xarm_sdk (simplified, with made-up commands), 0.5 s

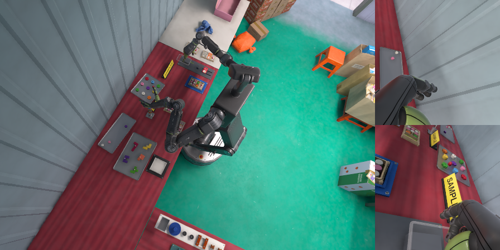R 531 -319 74, 0 2 -100, 26 96 2, 71, tips 15 -12 123, 15 105 124, 6 43 78, -10 41 66, -21 39 59. L 478 324 424, 93 -33 -18, -23 -88 42, 96, tips 15 12 123, 21 -106 124, 4 -106 125, -13 -107 122, -28 -104 102. Base. Camera 52 843 1761, 7 -35 -93, -82 -55 14
right.set_servo_cartesian([530.6, -319.3, 74.2, 178.7, -0.2, 164.8])
right.set_gripper_position(631)
right.move_thumb(14.7, -11.9, 123.1)
right.move_index(15.3, 105.4, 123.8)
right.move_middle(6.0, 43.3, 78.1)
right.move_ring(-9.7, 40.6, 66.0)
right.move_little(-20.9, 39.4, 59.4)
left.set_servo_cartesian([478.2, 324.5, 424.3, 112.6, -62.8, 50.3])
left.set_gripper_position(850)
left.move_thumb(15.0, 12.0, 123.1)
left.move_index(21.1, -105.6, 124.2)
left.move_middle(4.0, -106.2, 125.3)
left.move_ring(-12.6, -106.9, 121.5)
left.move_little(-28.2, -104.4, 102.2)
base.move(0.0, 0.0, 0.0)

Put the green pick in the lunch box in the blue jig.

right.set_servo_cartesian([520.9, -324.0, 73.8, 178.5, -0.7, 144.6])
right.set_gripper_position(422)
right.move_thumb(15.0, 4.3, 122.2)
right.move_index(14.8, 86.7, 119.0)
right.move_middle(6.1, 43.8, 74.5)
right.move_little(-20.6, 39.4, 59.5)
left.set_servo_cartesian([478.0, 324.5, 424.3, 112.5, -62.8, 50.4])
base.move(0.0, -0.1, 0.0)
